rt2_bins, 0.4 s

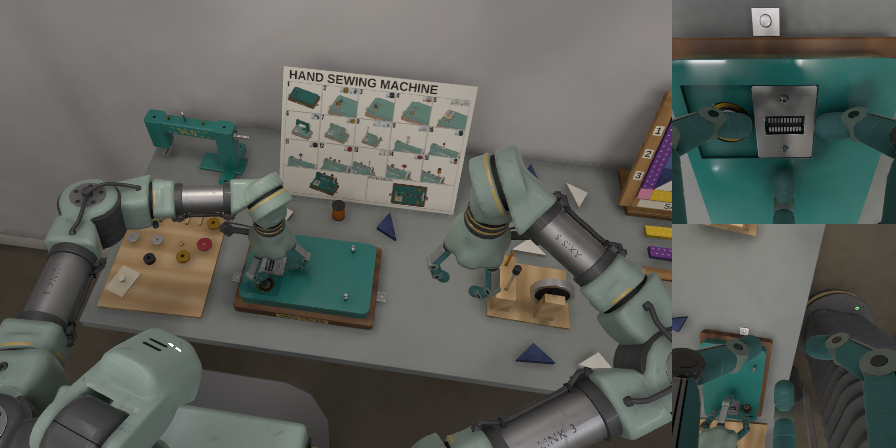R 411 -329 290, 0 0 -100, -94 34 0, 41, tips 0 -29 147, 25 15 146, -25 15 146. L 513 18 54, 0 1 -100, 87 50 1, 53, tips 0 35 136, 30 -18 137, -29 -17 136. Base. Camera -35 -185 1047, 56 8 -83, 15 -99 1

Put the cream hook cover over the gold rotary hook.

0 128 128 128 128 128 128 180 128 128 128 128 128 128 128 128 128 126 137 138 128 128 128 198 128 118 126 120 133 125 137 132 125 128 128 128
